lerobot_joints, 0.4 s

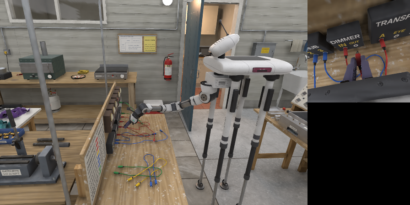R joints 50 56 -74 98 -149 73 40, 907 -19 110, 68 0 -73, -2 -100 -3, 13. Torso joints 675. Base. Camera 806 1383 889, -9 -92 -37, -100 9 1
{"j1.pos": 49.9, "j2.pos": 56.2, "j3.pos": -74.0, "j4.pos": 98.0, "j5.pos": -148.7, "j6.pos": 73.1, "j7.pos": 39.6, "grip.pos": 12, "t1.pos": 675.4, "forward.pos": 0.0, "left.pos": 0.0, "turn_left.pos": 0.0}

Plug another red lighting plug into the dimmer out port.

{"j1.pos": 45.5, "j2.pos": 55.9, "j3.pos": -74.1, "j4.pos": 89.2, "j5.pos": -149.2, "j6.pos": 69.4, "j7.pos": 39.3, "grip.pos": 0, "t1.pos": 675.4, "forward.pos": 0.0, "left.pos": 0.0, "turn_left.pos": 0.0}
